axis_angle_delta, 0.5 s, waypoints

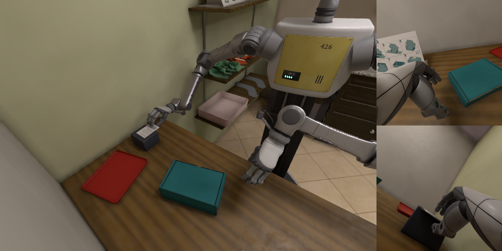R 416 -666 940, 84 -11 -53, 53 -7 85, 30, tips 15 28 134, 25 74 135, 6 74 135, -11 74 131. L 537 -78 1041, -3 -40 -92, -99 -15 9, 69, tips 12 -8 134, 24 -93 136, 7 -94 136, -11 -94 131. Base. Camera 985 -14 1599, -63 -45 -63, -53 85 -7

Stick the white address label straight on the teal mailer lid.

right position: 0.0 0.0 0.3; rotation: -0.65 0.70 -0.28 0.2; gripper: 1.4; thumb: 0.1 0.7 0.0; index: 0.0 -1.0 0.0; middle: 0.0 -1.0 0.0; ring: 0.0 -1.0 0.0
left position: 0.0 0.0 0.0; gripper: 6.9; thumb: 0.0 -0.1 0.0; index: 0.0 0.0 0.0; ring: 0.0 0.0 0.0
base: 0.0 0.1 0.0
